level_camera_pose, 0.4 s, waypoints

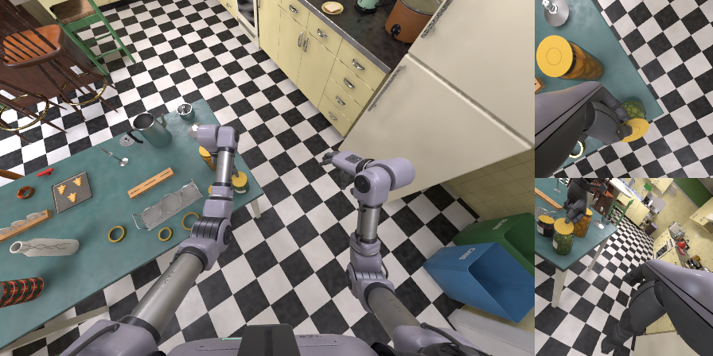R 241 602 251, 0 100 0, -53 0 85, 96, tips 15 -12 123, 26 105 124, 5 106 125, -16 106 122, -40 102 103. L -136 715 300, 45 67 -60, 39 -75 -54, 0, tips 15 -39 124, 21 -53 126, 5 -53 125, -12 -43 55, -28 -39 51. Base. Camera 888, 0 93 37, 100 0 0
R560650313500600500447500585096t500500500i500500500m500500500r500500500l500500500 L466679325545567440539425446000t500500500i500500500m500500500r500500500l500500500 B500500500

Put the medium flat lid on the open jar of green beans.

R560651313 L465684327545566441539425446000t502489496i499506498m500505498r500501501
